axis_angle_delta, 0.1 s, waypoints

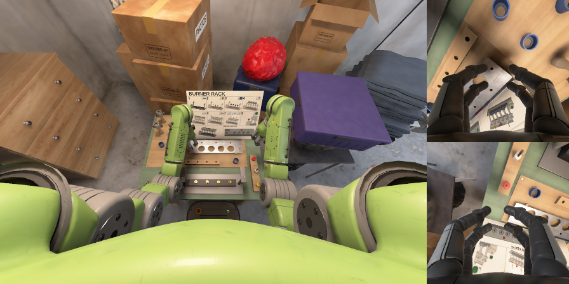R 455 -247 154, 0 0 -100, -35 94 0, 22, tips 19 -19 146, 18 19 147, -18 19 147, -18 -19 146. L 481 140 74, -3 3 -100, 79 61 -1, 36, tips 19 26 147, 18 -26 146, -18 -26 147, -18 25 147. Base. Head 0 62. Camera 98 -1 809, 47 0 -88, 0 -100 0

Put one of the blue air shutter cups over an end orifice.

right position: 0.0 0.0 0.0; rotation: 0.34 -0.67 0.66 0.5; gripper: 2.2; thumb: 0.0 0.1 0.0; index: 0.0 0.0 0.0; middle: 0.0 0.1 0.0; ring: 0.0 0.0 0.0
left position: 1.6 4.6 -0.5; rotation: 0.02 -0.04 1.00 35.7; gripper: 3.6; thumb: 0.0 0.0 0.0; index: 0.0 -0.1 0.0; middle: 0.0 0.1 -0.1; ring: 0.0 -0.1 -0.1
base: 0.0 0.0 0.0
head: -0.8 -0.1
